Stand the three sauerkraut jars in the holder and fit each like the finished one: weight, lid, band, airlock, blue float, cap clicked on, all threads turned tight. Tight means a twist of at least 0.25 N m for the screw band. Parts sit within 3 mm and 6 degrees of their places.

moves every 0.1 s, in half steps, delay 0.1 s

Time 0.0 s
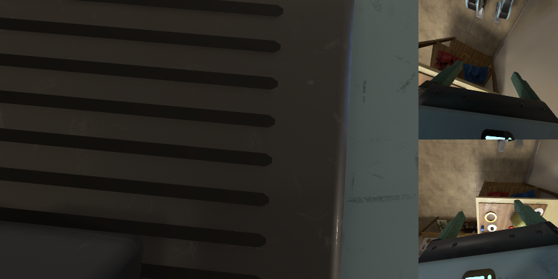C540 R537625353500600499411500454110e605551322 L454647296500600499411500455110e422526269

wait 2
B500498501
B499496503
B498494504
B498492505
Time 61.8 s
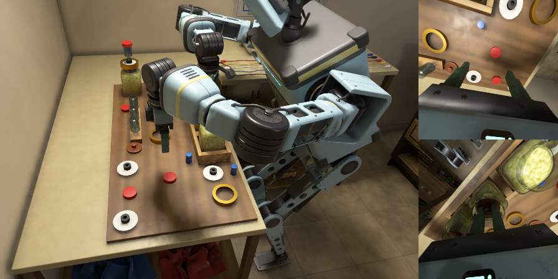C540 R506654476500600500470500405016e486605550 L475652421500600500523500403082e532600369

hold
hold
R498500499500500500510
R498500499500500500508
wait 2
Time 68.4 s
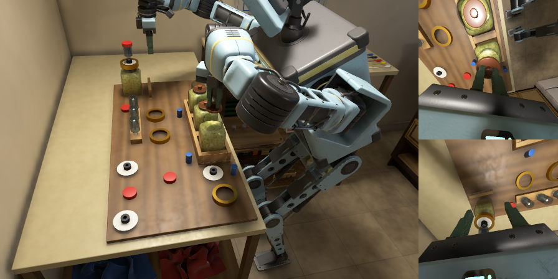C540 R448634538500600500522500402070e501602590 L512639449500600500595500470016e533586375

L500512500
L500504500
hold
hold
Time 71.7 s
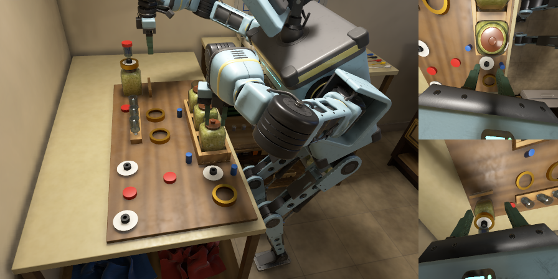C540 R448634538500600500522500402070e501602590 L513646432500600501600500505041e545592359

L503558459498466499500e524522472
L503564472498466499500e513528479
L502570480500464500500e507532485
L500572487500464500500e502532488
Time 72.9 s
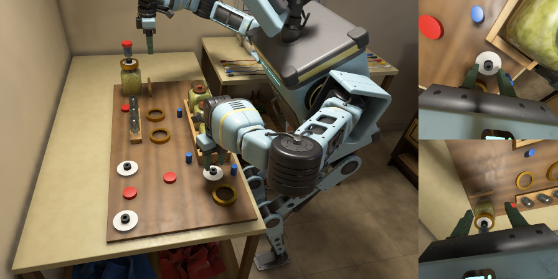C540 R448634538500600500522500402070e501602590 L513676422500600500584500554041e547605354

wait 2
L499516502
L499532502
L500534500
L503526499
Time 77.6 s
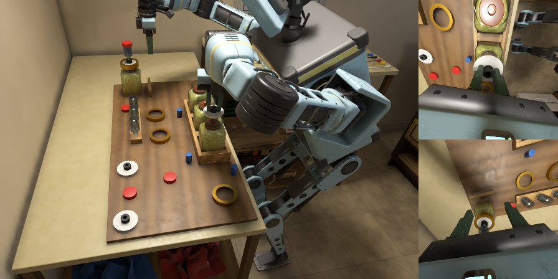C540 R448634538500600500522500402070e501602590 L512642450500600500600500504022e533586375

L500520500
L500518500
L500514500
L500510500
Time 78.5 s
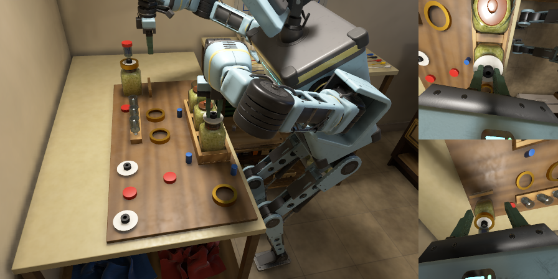C540 R448634538500600500522500402070e501602590 L512647450500600500600500504024e532588375

hold
hold
hold
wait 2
L500478500500502500500
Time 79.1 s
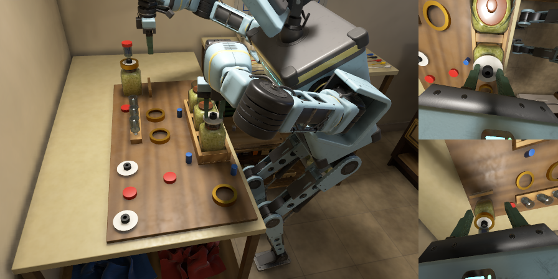C540 R448634538500600500522500402070e501602590 L512648450500600500600500504036e532589375

L497458497500506500500
L482458477500512500500
L466472455501518498500e520502471
L452498436501522498500e520516464
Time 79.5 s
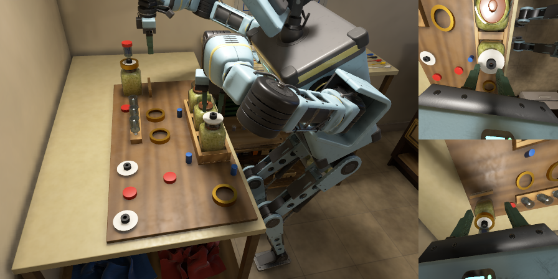C540 R448634538500600500522500402070e501602590 L506640443500600501600500493036e535587372

L443522424500524500500
L439536421500526500500
L441538424500524500503
L443540424497524501500
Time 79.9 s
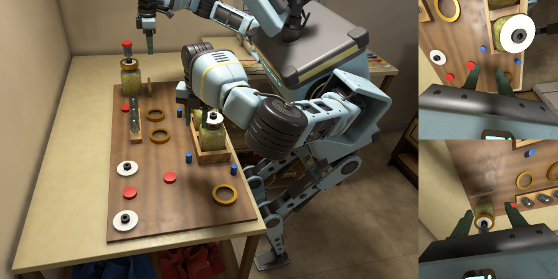C540 R448634538500600500522500402070e501602590 L493647426500600501597500475039e538595364

L443540424497524501500
L443540424500524500500e510528482
L443538424500524500500e506520489
L441540424499526502500
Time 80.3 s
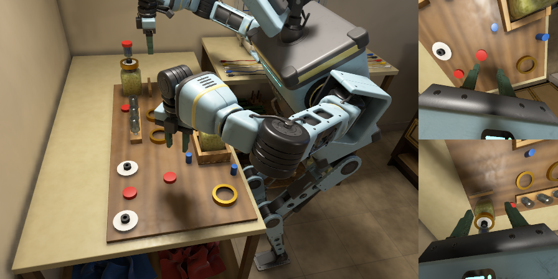C540 R448634538500600500522500402070e501603590 L482655411501600500591499459039e540602360

L440538426499526502500
L443540424500524500500
L443538424500524500503
L441540424499524502500
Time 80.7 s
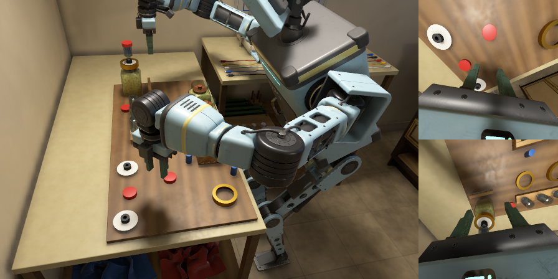C540 R448634538500600500522500402070e501602590 L467665392501600501581500441042e538608360

L441538428499524502500
L443536431497524501500
L448534435497522501500
L459526451500516500500
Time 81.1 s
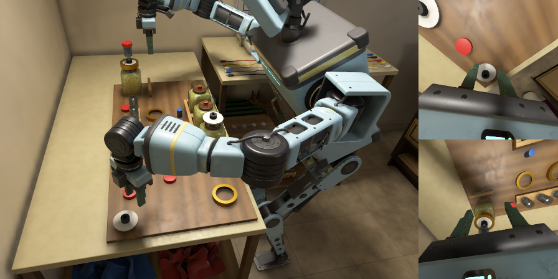C540 R448634538500600500522500402070e501602590 L456673377501600500570500429042e533613366

L471518465500510500500
L484514484
L494512498499502502500
L497506501
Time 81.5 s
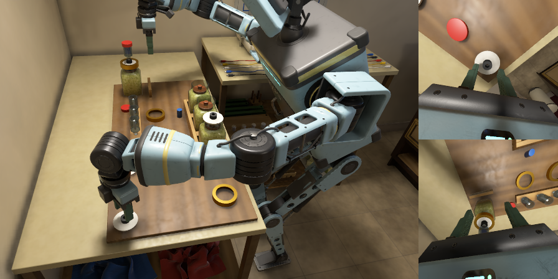C540 R448634538500600500522500402070e501602590 L453676374500600500567500426042e530616369

L500502500
hold
hold
hold
L497516501
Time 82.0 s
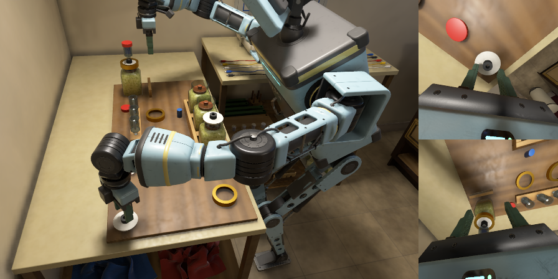C540 R448634538500600500522500402070e501602590 L453677374500600500567500426042e530616369

L497530501
L499534502
L499528502
L500516500
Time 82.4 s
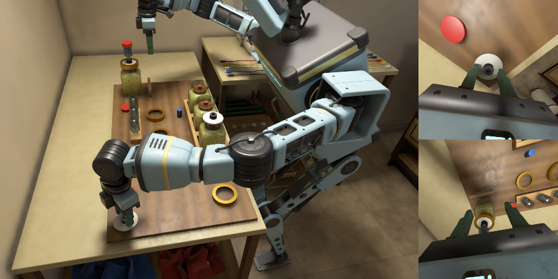C540 R448634538500600500522500402070e501602590 L452684374500600500567500426042e529619370

L500504500
hold
L500500500500500500474
hold
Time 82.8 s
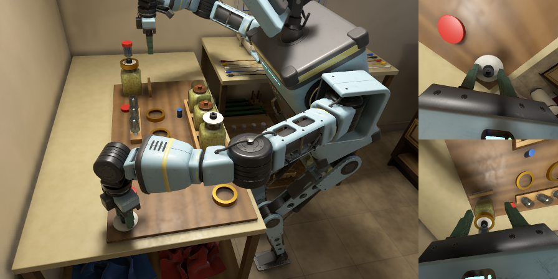C540 R448634538500600500522500402070e501602590 L452684374500600500567500426028e529620370

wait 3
L500500500500500500492
hold
hold
L500482500
L503466505
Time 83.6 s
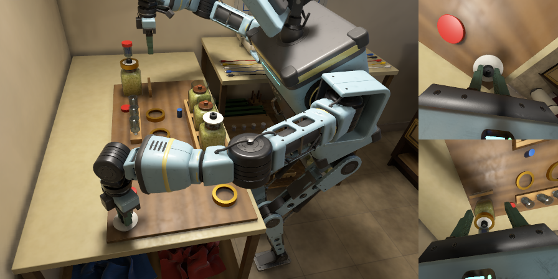C540 R448634538500600500522500402070e501602590 L452682374500600500567500426023e529619370

L514456528
L527454553
L536452571e522462478
L542456579
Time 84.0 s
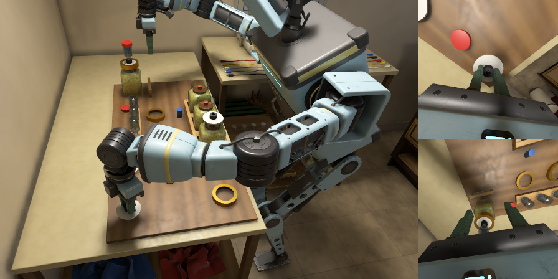C540 R448634538500600500522500402070e501602590 L456673382500600500567500426023e533612366

L544458584
L544460584
L542458585
L543458588
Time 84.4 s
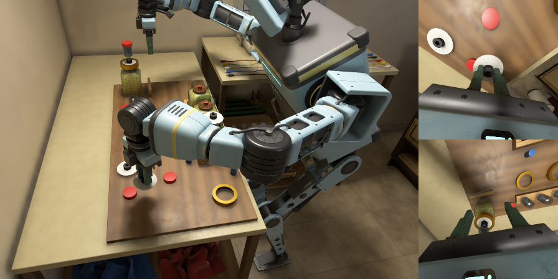C540 R448634538500600500522500402070e501602590 L467663403500600500567500426023e535607364

L544460586
L544460586
L542460585
L542460585e488468525
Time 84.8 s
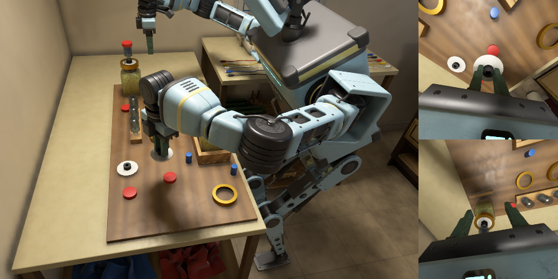C540 R448634538500600500522500402070e501602590 L476655419500600500567500426023e533602368

L544460584
L544460584
L542458585
L542460585
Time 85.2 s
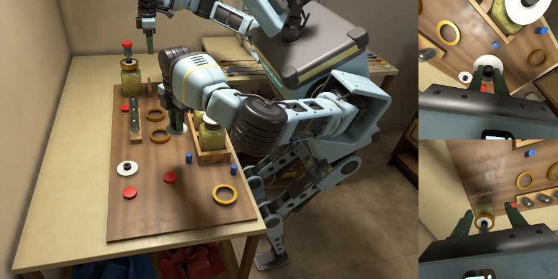C540 R448634538500600500522500402070e501602590 L487645440500600500567500426023e529595376

L544460586
L544460586e485462554
L544462586
L542466585
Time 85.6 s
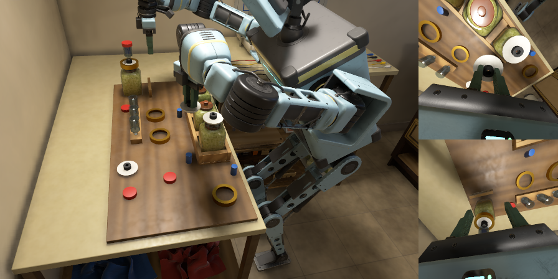C540 R448634538500600500522500402070e501602590 L495637457500600500567500426023e525587388

L540476583
L538490576
L529508554
L517524533
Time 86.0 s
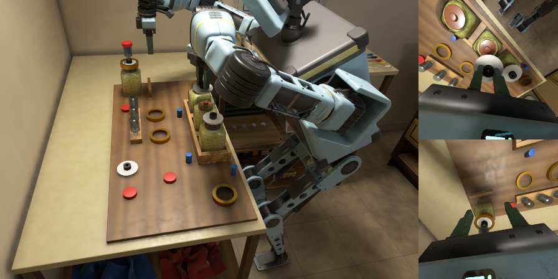C540 R448634538500600500522500402070e501602590 L504633475500600500567500426023e522584400

L506530513
L501528503
L500520500
L500510500
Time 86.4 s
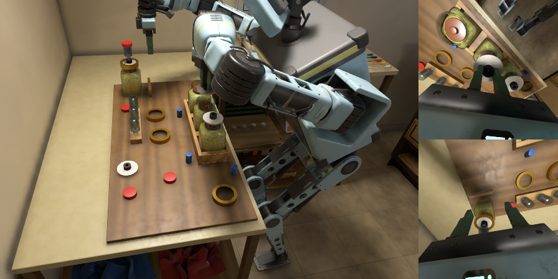C540 R448634538500600500522500402070e501602590 L506639477501600500567500426023e521587401

L498504499
hold
hold
hold
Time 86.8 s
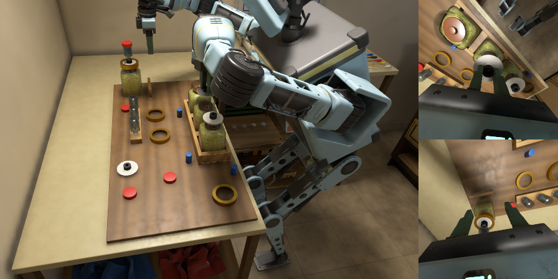C540 R448634538500600500522500402070e501602590 L506640477501600500567500426023e520587401

hold
L501506498
L501512498
L501518498
L500522500499500502500e500500500
L500522500e500500500
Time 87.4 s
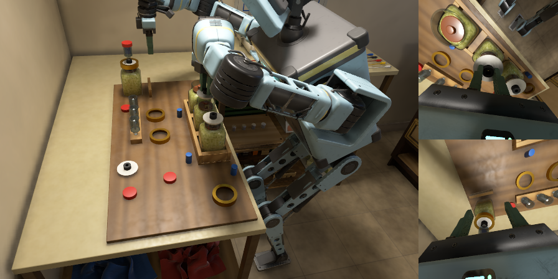C540 R448634538500600500522500402070e501602590 L506643477500600500567500426023e520588401

L500518500
L500516500
L500510500
hold
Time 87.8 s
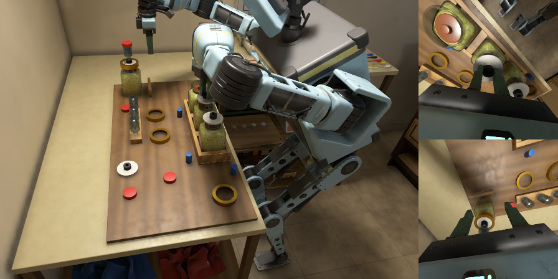C540 R448634538500600500522500402070e501602590 L506647477500600500567500426023e520589401

hold
L500500500
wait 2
L500504500
L500506500500500500513
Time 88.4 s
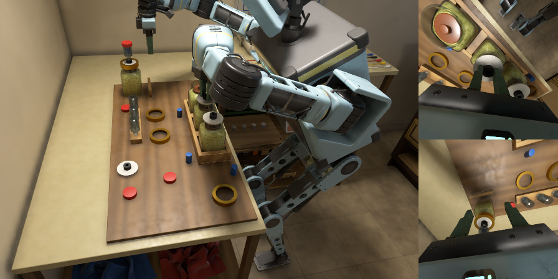C540 R448634538500600500522500402070e501602590 L506648477500600500567500426023e520589401

hold
hold
hold
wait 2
L498478499
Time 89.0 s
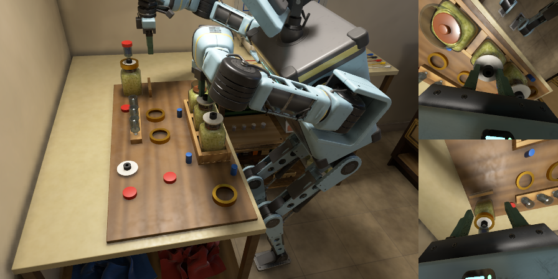C540 R448634538500600500522500402070e501602590 L506647477500600500567500426036e520590401

L492460493497504501500
L468478470496510505500
L440510447493514508503
L425528433493518508500
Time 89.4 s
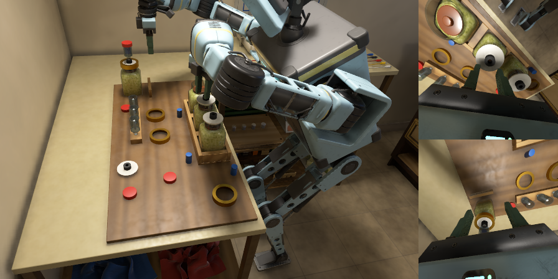C540 R448634538500600500522500402070e501602590 L498644471496600497562500422037e521589397

L422534430493518508500
L424538431492518510500e505522466
L425538433492518512500e505518470
L423536433494518513500e505522470
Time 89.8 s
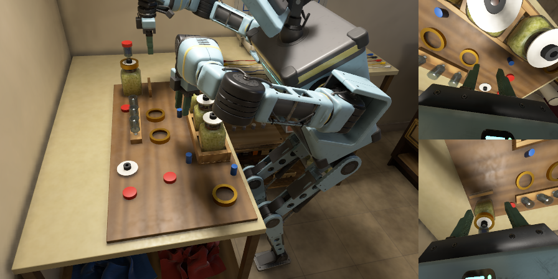C540 R448634538500600500522500402070e501602590 L481652456488599493551500414039e522594390

L421538432494518511500e504524474
L422538435494518511500
L424538435494518513503
L425540433496520513500
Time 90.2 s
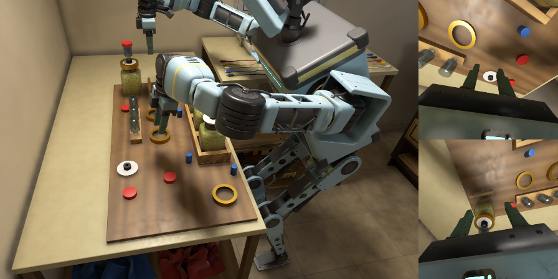C540 R448634538500600500522500402070e501602590 L462662439477597491536500407042e522600384

L424540435496520511500
L427540438496518511500
L436540445496516511500
L452536461497512510500
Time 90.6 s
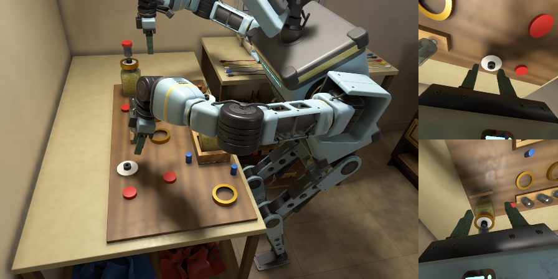C540 R448634538500600500522500402070e501602590 L448670427469595492525500403042e523608381

L468532475498506506500
L485524489
L496516499
hold
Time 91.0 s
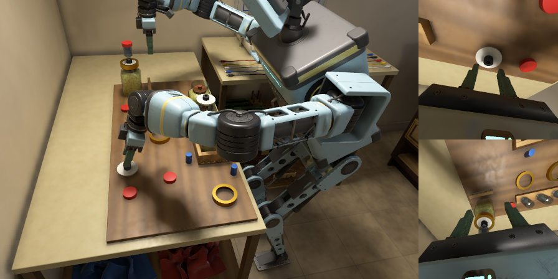C540 R448634538500600500522500402070e501602590 L444676424467594492522500402042e522611381

hold
hold
L500500500
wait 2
L500516500
L497530501
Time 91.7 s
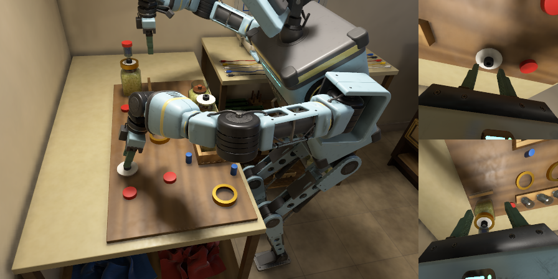C540 R448634538500600500522500402070e501602590 L444677424467594492522500402042e522612381

L497532501500502500500
L499524502
L502514501
L500504500
